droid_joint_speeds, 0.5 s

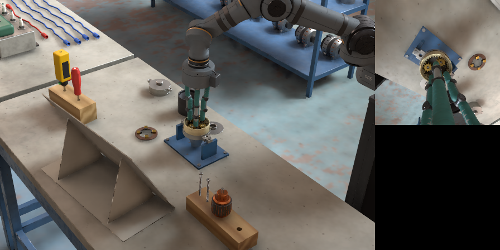R joints 18 19 62 63 -16 64 -135, 596 -336 916, 1 1 -100, 99 -17 1, 30. Torso joints 835. Base. Camera 1571 839 1953, -51 -64 -57, -79 61 2

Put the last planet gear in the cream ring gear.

[0.00, 0.00, 0.01, 0.00, 0.00, -0.01, 0.00, 0.65, 0.000, 0.000, 0.000, 0.000]
